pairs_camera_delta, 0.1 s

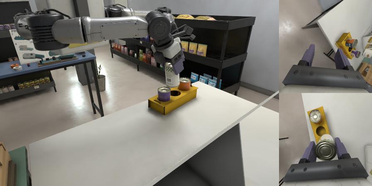R 124 -97 656, 40 66 64, 56 37 -74, 53. L 226 -189 960, 30 95 -11, -25 -3 -97, 60. Base. Camera 411, -6 -88 -46

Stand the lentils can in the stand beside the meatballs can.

R: position x=+10 y=-13 z=+22 rotation rx=-0.4 ry=-12.1 rz=-8.1 grip=-10 | L: position x=+0 y=+0 z=+0
